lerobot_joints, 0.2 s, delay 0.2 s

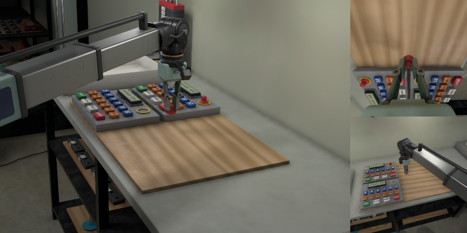R joints -26 94 209 209 0 -95 116, 836 385 96, 0 0 -100, -100 0 0, 16. Torso joints 617. Base. Camera 169 -889 618, 44 82 -36, 89 -46 3
{"j1.pos": -26.1, "j2.pos": 94.4, "j3.pos": 209.4, "j4.pos": 209.4, "j5.pos": -0.2, "j6.pos": -94.6, "j7.pos": 116.4, "grip.pos": 16, "t1.pos": 616.6, "forward.pos": 0.0, "left.pos": 0.0, "turn_left.pos": 0.0}

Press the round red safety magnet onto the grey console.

{"j1.pos": -32.9, "j2.pos": 94.2, "j3.pos": 219.8, "j4.pos": 219.9, "j5.pos": 0.0, "j6.pos": -94.4, "j7.pos": 123.1, "grip.pos": 0, "t1.pos": 616.6, "forward.pos": 0.0, "left.pos": -0.2, "turn_left.pos": 0.0}
